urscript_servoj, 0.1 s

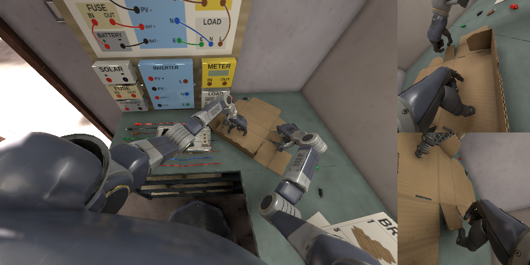R joints 1 31 20 66 20 -53 -69, 647 -275 31, 32 -22 -92, 81 57 15, 12, tips 16 27 108, 18 64 108, 6 44 74, -10 40 66, -21 39 60. L joints -8 55 -20 28 53 -69 -71, 590 -32 17, -5 -1 -100, -17 99 0, 49, tips 15 -4 125, 16 -93 126, 7 -44 73, -10 -41 64, -21 -40 58. Torso joints 615. Base. Head 20 55. Camera 97 23 665, 53 20 -82, 35 -94 0
servoj([0.0100, 0.5330, 0.3552, 1.1434, 0.3477, -0.9314, -1.2110]) # right
rq_move(223) # right
set_thumb([0.016, 0.027, 0.108]) # right
set_index([0.018, 0.064, 0.108]) # right
set_middle([0.006, 0.044, 0.074]) # right
set_ring([-0.010, 0.040, 0.066]) # right
set_little([-0.021, 0.039, 0.060]) # right
servoj([-0.1462, 0.9591, -0.3499, 0.4863, 0.9230, -1.2110, -1.2413]) # left
rq_move(124) # left
set_thumb([0.015, -0.004, 0.125]) # left
set_index([0.016, -0.093, 0.126]) # left
set_middle([0.007, -0.044, 0.073]) # left
set_ring([-0.010, -0.041, 0.064]) # left
set_little([-0.021, -0.040, 0.058]) # left
set_torso([0.615])
set_base([0.000, 0.000, 0.0000])
set_head([0.3569, 0.9681])

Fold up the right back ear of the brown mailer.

servoj([-0.0268, 0.5586, 0.3399, 1.1723, 0.2958, -0.9623, -1.1295]) # right
rq_move(233) # right
set_thumb([0.019, 0.031, 0.105]) # right
set_middle([0.006, 0.043, 0.074]) # right
servoj([-0.1470, 0.9547, -0.3405, 0.4396, 0.9340, -1.1931, -1.2801]) # left
rq_move(109) # left
set_thumb([0.016, 0.001, 0.125]) # left
set_index([0.015, -0.095, 0.126]) # left
set_ring([-0.010, -0.041, 0.065]) # left
set_torso([0.614])
set_base([0.000, 0.000, -0.0002])
